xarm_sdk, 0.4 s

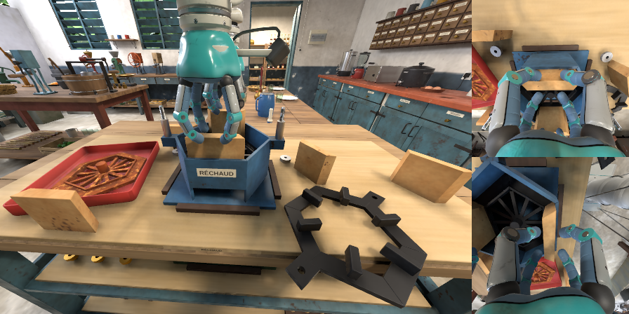R 400 68 170, 0 0 -100, -74 68 0, 43, tips 0 -29 122, 27 0 122, 0 27 122, -29 0 122. L 555 72 168, 0 1 -100, 72 -69 -1, 43, tips 0 29 122, 27 0 122, 0 -27 122, -26 0 122. Base. Head 6 32. Camera 166 9 268, 85 8 -53, 10 -100 0
right.set_servo_cartesian([399.5, 67.8, 169.6, 179.9, 0.1, -132.6])
right.set_gripper_position(287)
right.move_thumb(0.0, -28.9, 122.4)
right.move_index(27.0, 0.0, 122.2)
right.move_middle(0.0, 27.1, 122.2)
right.move_ring(-28.6, 0.0, 122.0)
left.set_servo_cartesian([555.3, 72.3, 167.5, -179.7, -0.5, 46.3])
left.set_gripper_position(290)
left.move_thumb(0.0, 29.3, 122.1)
left.move_index(27.2, 0.0, 121.9)
left.move_middle(0.0, -27.1, 121.9)
left.move_ring(-26.4, 0.0, 121.6)
base.move(0.0, 0.0, 0.0)
head.move(5.7, 31.6)

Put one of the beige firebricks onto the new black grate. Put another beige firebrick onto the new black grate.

right.set_servo_cartesian([432.5, 4.2, 221.0, 180.2, -0.2, -124.6])
right.set_gripper_position(331)
right.move_thumb(0.0, -31.5, 123.2)
right.move_index(31.0, 0.0, 122.8)
right.move_middle(0.0, 31.0, 122.7)
right.move_ring(-31.4, 0.0, 122.9)
left.set_servo_cartesian([580.6, 136.4, 190.6, -179.6, -0.5, 46.4])
left.set_gripper_position(325)
left.move_thumb(0.0, 31.0, 122.9)
left.move_index(30.8, 0.0, 123.2)
left.move_middle(0.0, -31.1, 123.2)
left.move_ring(-30.8, 0.0, 122.7)
base.move(0.1, 0.0, 0.0)
